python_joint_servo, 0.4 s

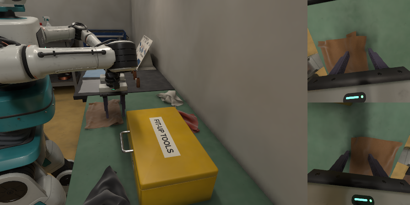R joints 91 7 -110 95 89 -70 10, 390 23 26, 0 0 -100, -98 20 0, 70. L joints 91 38 -111 107 -94 71 148, 419 161 26, -1 1 -100, 98 -21 -1, 71. Torso joints 364. Base. Camera 215 -765 511, 40 79 -46, 90 -43 3
right.servo_j([1.591, 0.118, -1.923, 1.657, 1.558, -1.218, 0.168])
right.gripper.move(0.070)
left.servo_j([1.596, 0.661, -1.941, 1.868, -1.649, 1.236, 2.578])
left.gripper.move(0.071)
torso.move(0.364)
base.move(0.000, 0.000, 0.000)

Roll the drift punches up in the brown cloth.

right.servo_j([1.572, 0.111, -1.941, 1.644, 1.538, -1.198, 0.169])
left.servo_j([1.593, 0.649, -1.978, 1.856, -1.661, 1.197, 2.582])
torso.move(0.363)
